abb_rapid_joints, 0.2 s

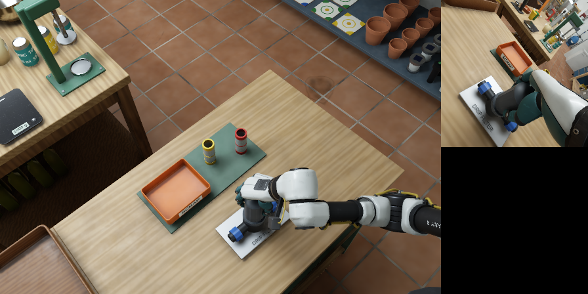R joints 8 32 119 14 -93 36, 447 -385 987, 0 0 -100, 90 -43 0, 47, tips 17 16 125, 21 78 125, 4 77 125, -13 72 122, -28 73 109. Torso joints 403. Base. Camera 472 69 2012, 6 -53 -84, -100 -3 -5
MoveAbsJ [8.4,32.2,118.9,14.0,-92.8,35.6], vmax, fine, tool0;
g_MoveTo 46.6;
Set_thumb [17.2,16.0,124.6];
Set_index [21.5,77.8,125.2];
Set_middle [3.6,77.5,125.2];
Set_ring [-12.5,71.8,121.9];
Set_little [-27.6,73.1,108.8];
Set_torso [403.4];
Set_base [0.0,0.0,0.0];

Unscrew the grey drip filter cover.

MoveAbsJ [1.3,50.8,119.8,40.6,-75.1,23.0], vmax, fine, tool0;
g_MoveTo 32.1;
Set_thumb [17.8,48.2,116.2];
Set_index [20.8,59.0,121.3];
Set_middle [4.6,67.5,123.2];
Set_little [-27.5,73.0,108.8];
Set_base [-0.1,-0.1,0.0];
